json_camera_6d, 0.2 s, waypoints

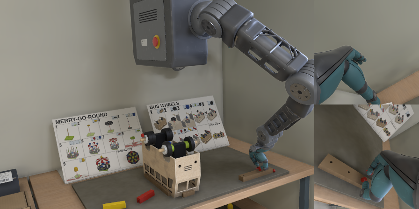R 438 269 1354, 30 92 26, -29 -17 94, 10, tips 17 29 106, 18 65 108, 7 43 74, -10 40 66. L 407 -298 1597, 6 98 19, -89 14 -44, 96, tips 15 12 123, 21 -106 124, 4 -106 125, -13 -107 122. Base. Camera 589, -6 -98 -19
{"right": {"position": [0.438, 0.269, 1.354], "rotation": [-0.909, 0.358, -0.214, -0.289, -0.171, 0.942], "gripper": 0.010, "thumb": [0.017, 0.029, 0.106], "index": [0.018, 0.065, 0.108], "middle": [0.007, 0.043, 0.074], "ring": [-0.010, 0.040, 0.066]}, "left": {"position": [0.407, -0.298, 1.597], "rotation": [0.453, 0.144, -0.880, -0.890, 0.138, -0.435], "gripper": 0.096, "thumb": [0.015, 0.012, 0.123], "index": [0.021, -0.106, 0.124], "middle": [0.004, -0.106, 0.125], "ring": [-0.013, -0.107, 0.122]}, "base": [0.000, 0.000, 0.000]}

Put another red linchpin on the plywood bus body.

{"right": {"position": [0.437, 0.279, 1.356], "rotation": [-0.909, 0.359, -0.211, -0.286, -0.169, 0.943], "gripper": 0.010, "thumb": [0.018, 0.029, 0.107], "index": [0.018, 0.065, 0.108], "middle": [0.007, 0.043, 0.073], "ring": [-0.010, 0.040, 0.066]}, "left": {"position": [0.408, -0.298, 1.597], "rotation": [0.453, 0.144, -0.880, -0.890, 0.138, -0.436], "gripper": 0.096, "thumb": [0.015, 0.012, 0.123], "index": [0.021, -0.106, 0.124], "middle": [0.004, -0.106, 0.125], "ring": [-0.013, -0.107, 0.122]}, "base": [0.000, 0.000, 0.000]}
